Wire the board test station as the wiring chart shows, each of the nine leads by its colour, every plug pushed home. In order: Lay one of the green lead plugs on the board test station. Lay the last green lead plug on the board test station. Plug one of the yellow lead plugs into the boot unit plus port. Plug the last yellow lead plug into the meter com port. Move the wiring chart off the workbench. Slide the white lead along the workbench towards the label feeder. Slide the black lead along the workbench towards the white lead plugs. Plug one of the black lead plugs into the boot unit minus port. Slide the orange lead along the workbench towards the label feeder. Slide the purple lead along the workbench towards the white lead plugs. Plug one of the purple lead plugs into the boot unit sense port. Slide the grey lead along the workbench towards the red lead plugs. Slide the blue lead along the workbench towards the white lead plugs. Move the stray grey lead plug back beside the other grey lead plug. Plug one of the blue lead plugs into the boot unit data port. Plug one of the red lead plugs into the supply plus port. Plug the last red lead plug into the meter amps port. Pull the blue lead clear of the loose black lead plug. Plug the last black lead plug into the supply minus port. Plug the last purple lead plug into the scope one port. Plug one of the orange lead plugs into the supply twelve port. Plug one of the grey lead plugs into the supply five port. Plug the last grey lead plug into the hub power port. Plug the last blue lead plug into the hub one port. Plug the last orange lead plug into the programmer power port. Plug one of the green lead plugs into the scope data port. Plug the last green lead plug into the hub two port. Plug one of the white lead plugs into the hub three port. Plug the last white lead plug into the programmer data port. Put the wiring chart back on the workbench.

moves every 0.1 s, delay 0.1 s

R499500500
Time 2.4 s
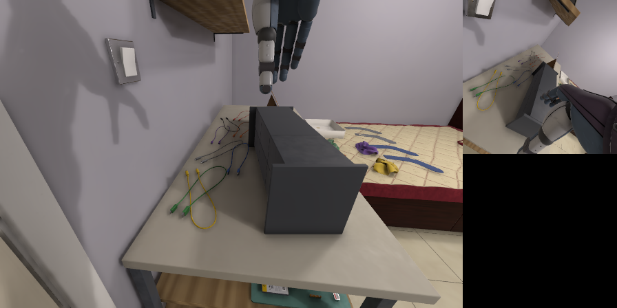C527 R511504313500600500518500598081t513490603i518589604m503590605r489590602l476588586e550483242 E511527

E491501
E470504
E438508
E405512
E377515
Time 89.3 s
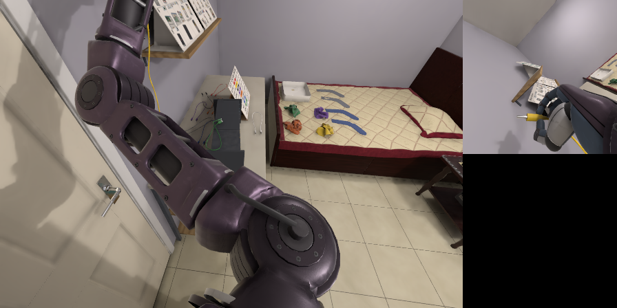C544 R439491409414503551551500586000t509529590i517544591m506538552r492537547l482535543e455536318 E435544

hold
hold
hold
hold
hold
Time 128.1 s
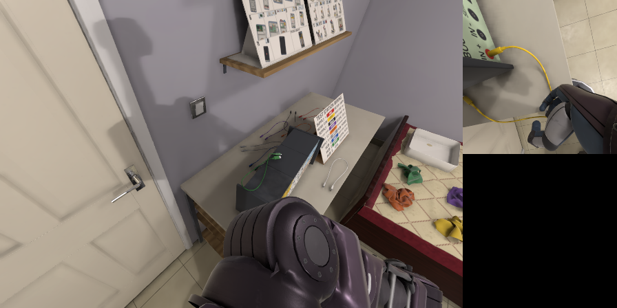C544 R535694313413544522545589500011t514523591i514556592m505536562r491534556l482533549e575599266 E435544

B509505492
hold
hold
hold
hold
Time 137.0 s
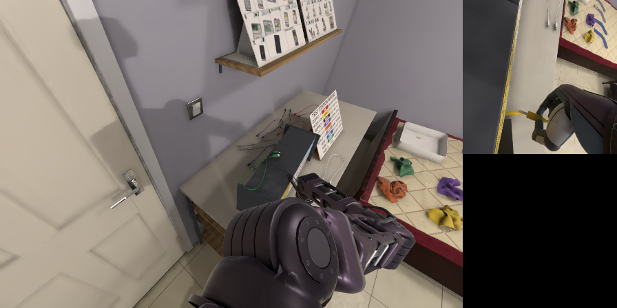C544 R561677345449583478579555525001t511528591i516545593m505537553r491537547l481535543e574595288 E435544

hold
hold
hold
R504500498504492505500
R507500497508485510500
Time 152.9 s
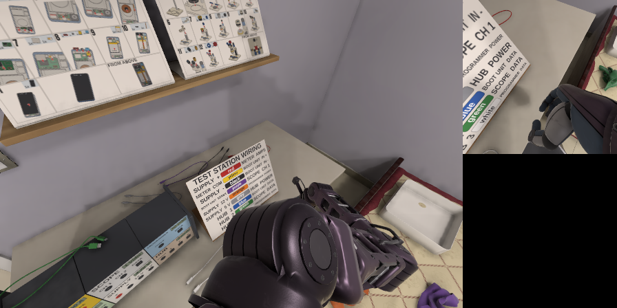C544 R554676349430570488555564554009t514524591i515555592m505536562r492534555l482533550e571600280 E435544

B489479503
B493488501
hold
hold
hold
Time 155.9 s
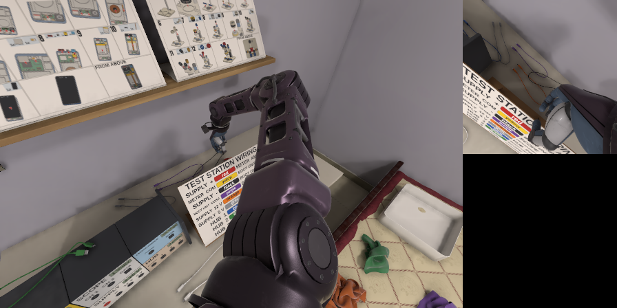C544 R489631386531586459448551569009t514524591i515555592m505536562r492534555l482533550e529548344 E435544

hold
hold
hold
hold
hold
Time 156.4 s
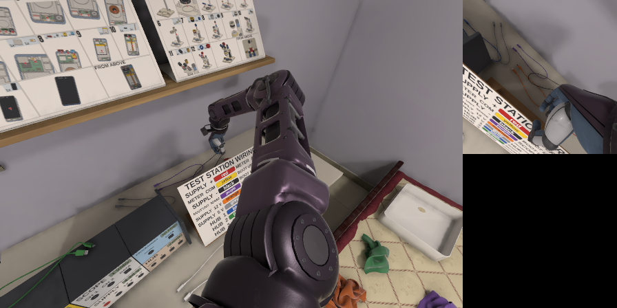C544 R488633386530587461447549569009t514524591i515555592m505536562r492534555l482533550e526548345 E435544

R501499497
R502499496
hold
hold
hold
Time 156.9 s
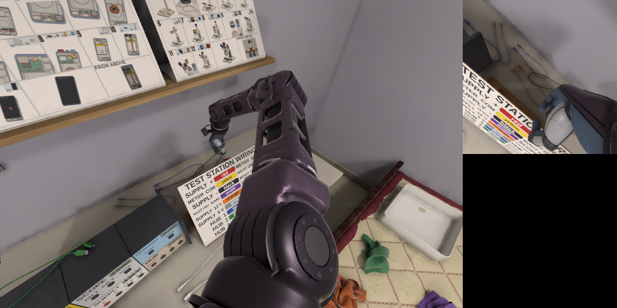C544 R489633386530587461447549569009t514524591i515555592m505536562r492534555l482533550e527548345 E435544

hold
Rt500498503i500503505m500500503r500499501
Rt500489511i498514512m499502516r500498510l501498505
Rt501476513i500526513m498519535r498509534l500500522
Rt499472509i502527507m498546538r496539546l497520539
Rt499477503i504519501m499545526r496554535l493549533
Rt498487499i504507499m500532508r499542515l494554513
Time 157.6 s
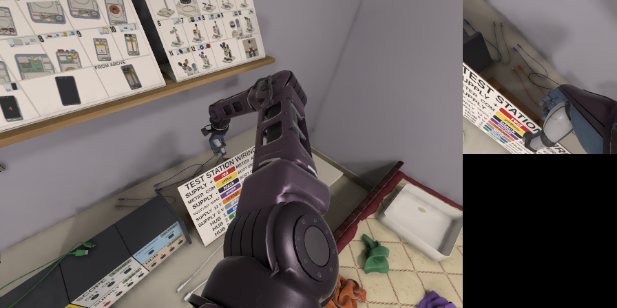C544 R489633386530587461447550569051t515503604i514580606m503553597r490541589l483533573e527548345 E435544

Rt499494499i502504499m500517500r501520500l496536497
Rr501510498l500513495
Rt500503501i500501500m500501500r501505498l500501500
R499497501t500512501i500485501m500489500r500491499l501493503
R497494504i500485501r500489500
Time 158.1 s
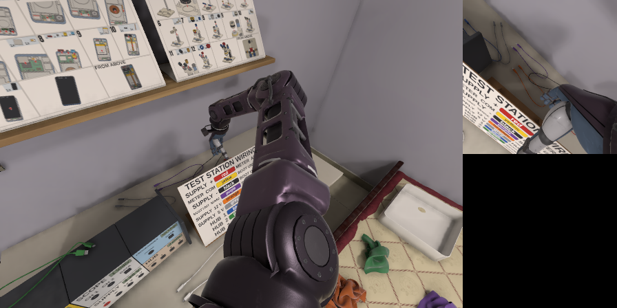C544 R489633386530587461447550569081t513490604i518589604m503589605r489588602l477586587e527548345 E435544

R496498504t500512500i500488500m500489500r500489500l500492503
R497509502t499510500i500490500m500489500r500488500l500489502e485500502
R499512499t499511500i500495500m500488500r500489500e485501503
R500507499t500506500i500495500m500495500r500495500l500493501
R501501498500500500500t500504500i500496500m500496500r500497500
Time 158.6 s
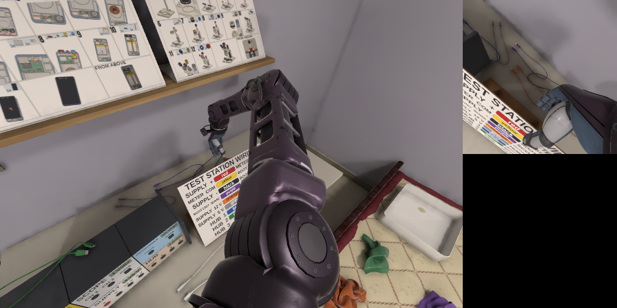C544 R488635387530587461447550569049t512509605i517569606m503570606r489569602l477571591e522548345 E435544

R501499498t500503500i500497500
Rt501514498i500492499m500495499
R500501498t500505499i500497499m500497499
R502505495t500498500i500501500m500500499
R504510493m500502501
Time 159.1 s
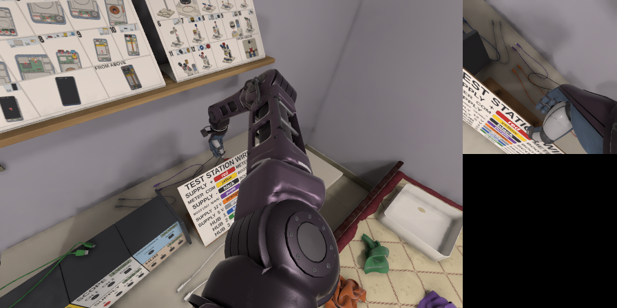C544 R488636387530587460447550569031t513520604i517562605m503564605r489566602l477568592e521548346 E435544

R505513492m500502501e496501500
R505514492
R505513492
R505514491e495503501
R505514491e488499501
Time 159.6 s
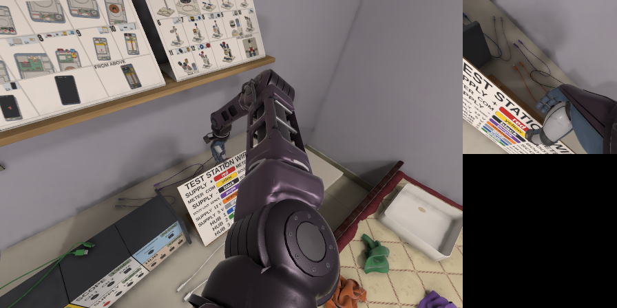C544 R490641384530587460447550569040t512514604i517566605m503566606r489566602l477568592e520548346 E435544

R505511493501500500500e483495501
R503506496e488496500
hold
hold
hold
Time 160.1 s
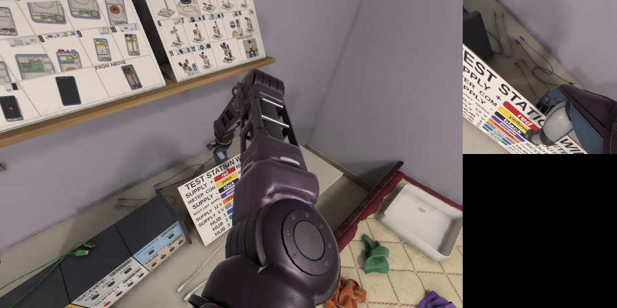C544 R492647382530587461447549569040t512513604i517566605m503566606r489566602l477568592e515547346 E435544

hold
hold
Rt500505500i500495500m500494500r500495500l500496500
hold
Rt500505500i500495500m500494500r500495500l500496500
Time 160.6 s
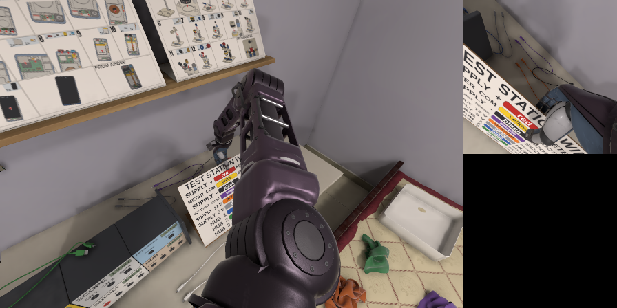C544 R492646382530587461447549569033t513516605i517562605m503562606r489563602l477565592e515547346 E435544

Rt500505500i500495500m500494500r500494500l500496500
Rt500504500i500495500m500494500r500494500l500496500
Rt500504500i500495500m500494500r500494500l500496500
Rt500504500i500495500m500494500r500494500l500496500
Rt500505500i500495500m500494500r500494500l500495500
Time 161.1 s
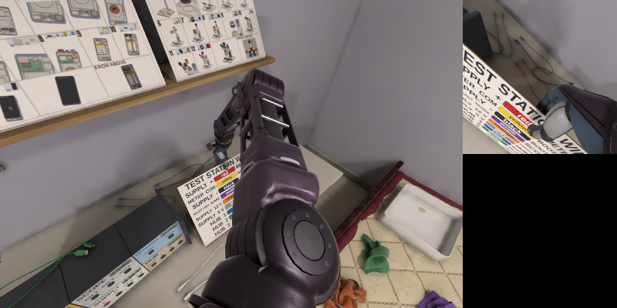C544 R492646382530587461447549569021t513522605i517556605m503554606r489555602l477560592e515547346 E435544

Ri500495500m500494500r500494500l500495500
Rt500505500i500495500m500494499r500494500l500494500
Rt500505500i500495500m500494499r500494500l500494500
Rt500505500i500495500m500498500r500494500l500494500
Rt500505500i500494500r500495499l501494500
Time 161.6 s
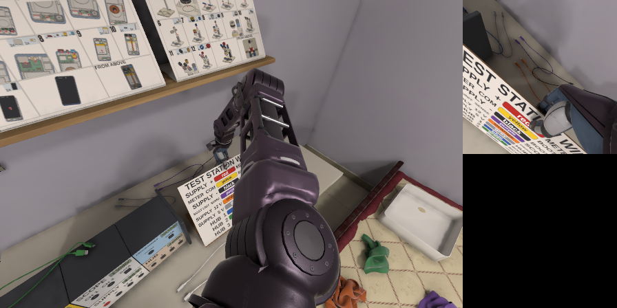C544 R492646382530587461447549569005t513529605i517547606m503546606r489545603l476551592e515547346 E435544

Rt500505500i500494500m500501500r500498499l501494500
Rt500506500l500495500
Rt501508497i500495498m500497499r501498499l500494500
Rt502520491i499489495m500493497r501496498
Rt504530482i499483490m501490495r501494497l501497499
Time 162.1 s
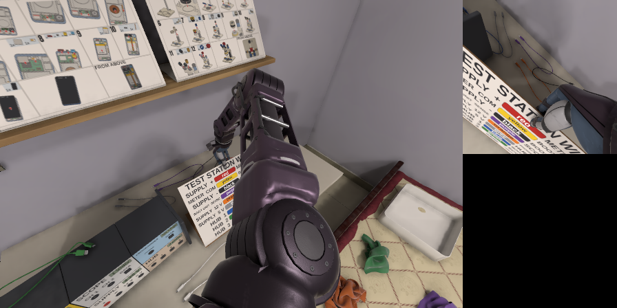C544 R492646382530587461447549569000t513532605i518544606m503545605r489545603l476544593e515547346 E435544

Rt504532482i499483491l502496499
Rt504532482i499482491m501491496
Rr501496498
Ri499481491
Rt504531482l502497499
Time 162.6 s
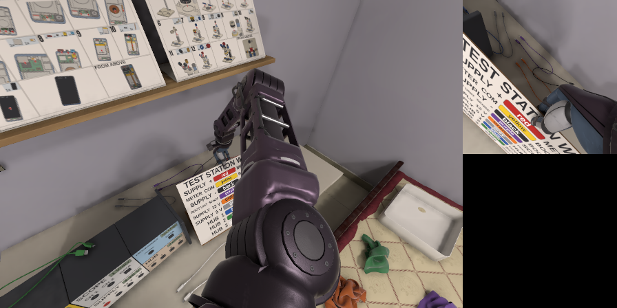C544 R492647382530587461447549569000t514534604i518543606m504543605r490543602l477541593e515547346 E435544

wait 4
R500498499r500498499
hold
Rl503497498
R500498498
hold
hold
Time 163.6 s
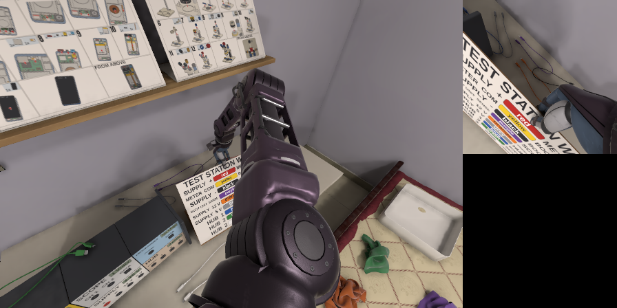C544 R492646382530587461447549569000t514534604i518544606m504543605r490543602l477541592e515547346 E435544

R500491499l502498499
R500484499
R500479499
R500478498
R499478498t503531482m500491495l500500499
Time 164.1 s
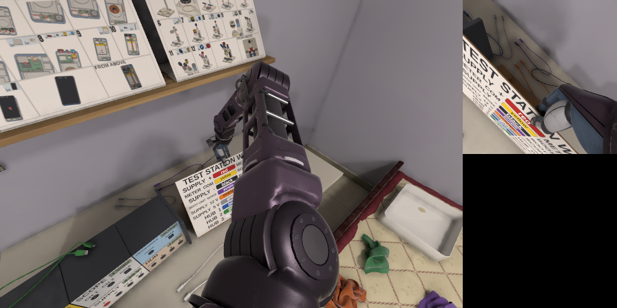C544 R492641382530587461447549569000t514534604i518544606m504543605r490543601l479540591e517543345 E435544

R499479498r500499500l499500500
R500480498
R500481498l499501500
R500486498
hold
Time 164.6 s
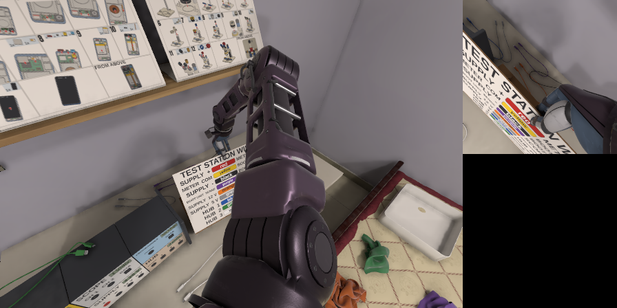C544 R492631383530587461447549569000t514534604i518544606m506543605r490543602l478540591e520535344 E435544

hold
hold
hold
B500500499
B500500496
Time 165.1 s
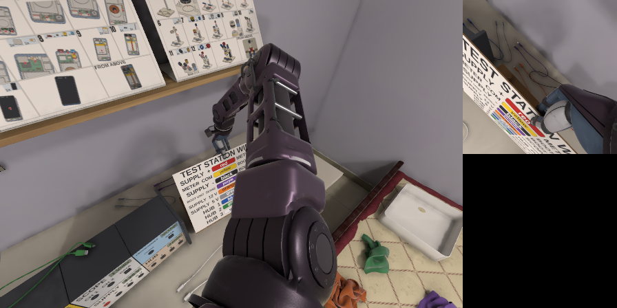C544 R492631382530587461447549569000t514534604i518544606m506543605r490543602l478541591e520535344 E435544

B500500492
B500500488
B499499484
Ri497481490m498490494r500498499 B499499480
B499499476
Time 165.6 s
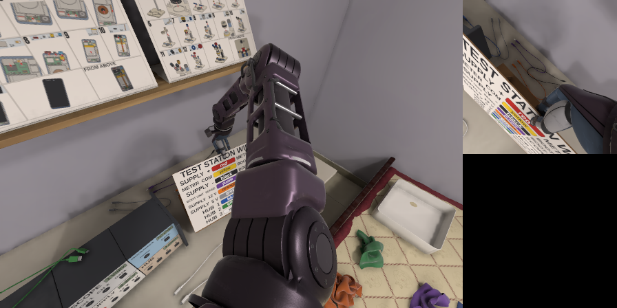C544 R492631382530587461447549569000t514534604i518544606m506543605r490543602l478541591e519535344 E435544

B500499471
Rm501493496 B500498467
B499498464
B498499460
B499499456
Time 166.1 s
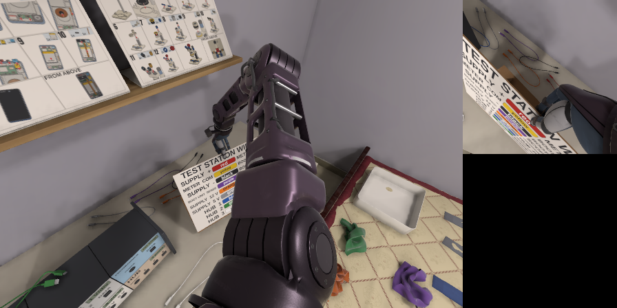C544 R492631382530587461447549569000t514534604i519544606m503543605r489542601l478541591e520535343 E435544

B499498453
B499498449
B498498445
B498498442
B498497439
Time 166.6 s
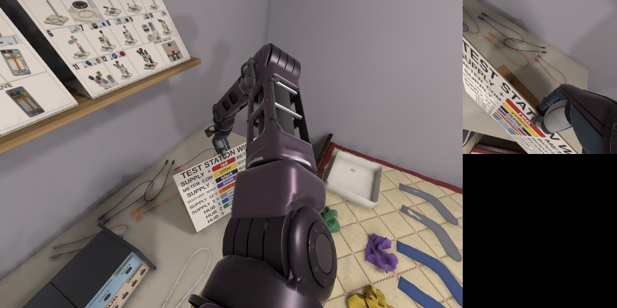C544 R492631382530587461447549569000t514534604i519544606m503543605r489542602l478541591e520535344 E435544

B499497436
B499497434
B498497430
Rt502531482i497480489m501492496r501499500 B498497428
B498497426
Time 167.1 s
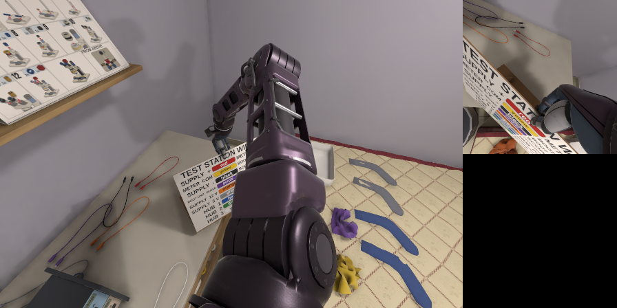C544 R492631382530587461447549569000t514534604i519544606m503543605r489542602l478541591e517535344 E435544

B498497422
B497497420
B497497418
B498497417
B498497416
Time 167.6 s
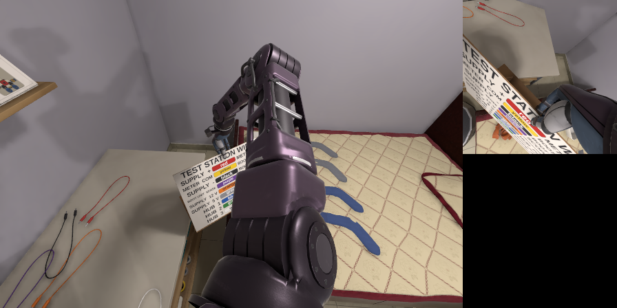C544 R492631382530587461447549569000t513534604i518544605m502543605r490542602l478541591e516535344 E435544

B498497414
B498497414
B498497412
B497496412
B497496412
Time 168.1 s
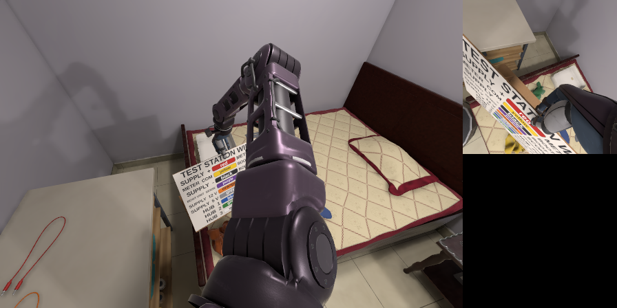C544 R492631382530587461447549569000t513534604i518544605m502543605r490542602l478541591e520535344 E435544

B497496409
B498497409
B498497409
B498497410
B497496411
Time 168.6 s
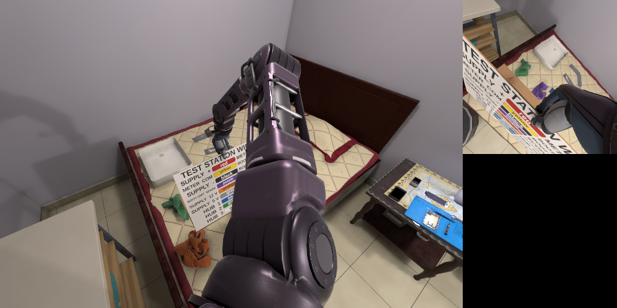C544 R492631382530587461447549569000t513534604i518544605m502543605r490542602l478541591e520535344 E435544

Rt502531482m502491495 B497496411
B497496411
B498497413
B498497414
B498497416
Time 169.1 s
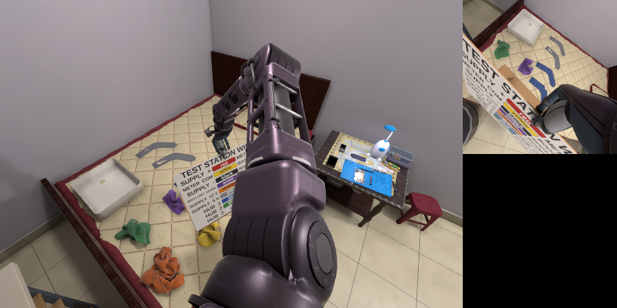C544 R492631382530587461447549569000t513534604i518544605m501543604r490542602l478541591e516535343 E435544

Rr499500500 B498497417
B498497418
B498497421
B498497423
B498497423
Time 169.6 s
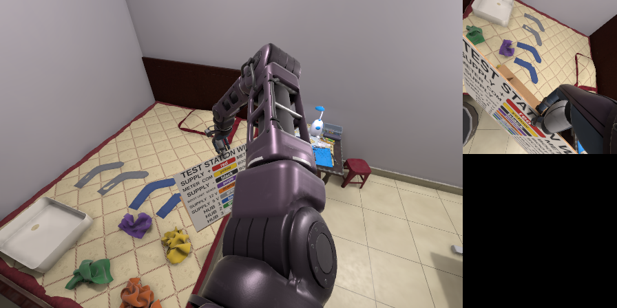C544 R492631382530587461447549569000t513534604i518543605m501543604r489543602l478541591e520535343 E435544

B498497427
B498497429
B498497432
B498497435
Ri498479489m503490495r501499500 B498497438
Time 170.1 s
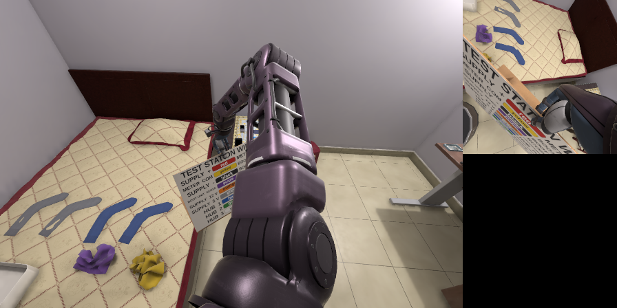C544 R492631382530587461447549569000t513534604i518543605m501543604r489543602l478541591e520535344 E435544

B498498442
B499498444
B499498447
B499498451
B498498455
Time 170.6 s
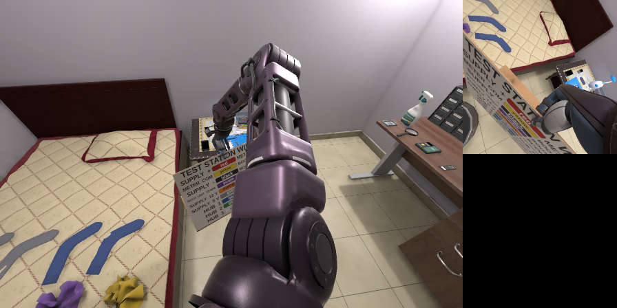C544 R492631382530587461447549569000t513534604i517544606m501542605r490542602l478541591e517535344 E435544

B499498459
B499499462
B499499466
B499499470
B500499474
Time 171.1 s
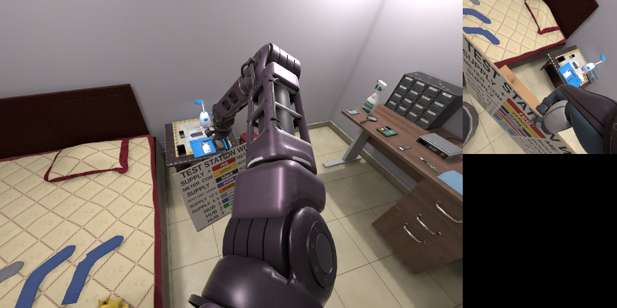C544 R492631382530587461447549569000t513534604i517544606m501542605r490542602l478541591e518535344 E435544

B500499478
Rt501531483m503490494 B499499482
B499499486
B500500491
B500500495
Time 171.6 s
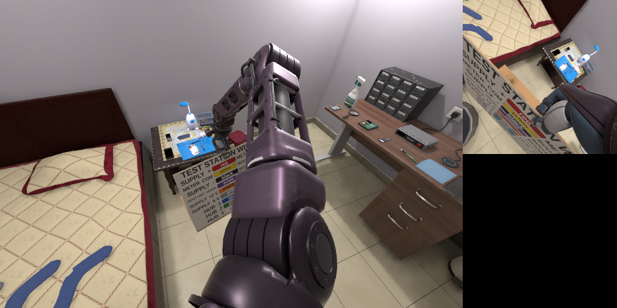C544 R492631382530587461447549569000t512533604i517543605m501542604r490542602l478541591e519535344 E435544

hold
hold
hold
hold
hold
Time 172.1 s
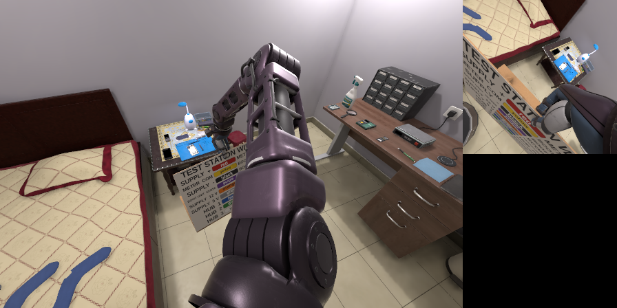C544 R492631382530587461447549569000t512533604i517543605m501542604r490542602l478541591e520535344 E435544

R500500498
R500504498e501507500
R500509498e501513500
R500514499e501518500
R499518499e501521500
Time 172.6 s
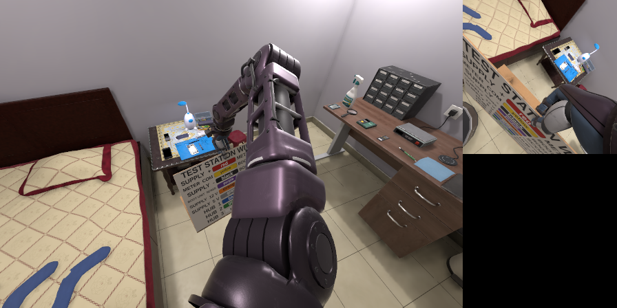C544 R492631382530587461447549569000t512533604i517543605m501542604r490542602l478541591e520535344 E435544

R499522499e500524501
R500524498e500525501
R500521498t502532482m503489494r499500500e501523501
R500518498e501521500
R500519498e501522500
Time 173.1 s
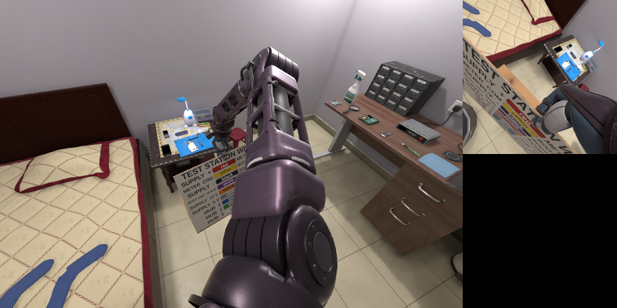C544 R492633382530587461447549569000t512533604i517543605m502542605r489542602l478541591e520536344 E435544

R500519499m502490494e501522500
R500517499e501520500
R500516499e501519500
R500515498e501518500
R500515498e501518500
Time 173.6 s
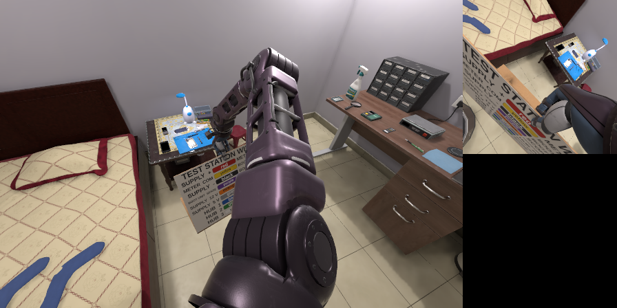C544 R492634382530587461447549569000t512533604i517543605m502542605r489543602l478541591e520536344 E435544

R500514498e501518500
R499516499e500520500
R499518499e500521500
R500518498e500521500
R500519498e501522500
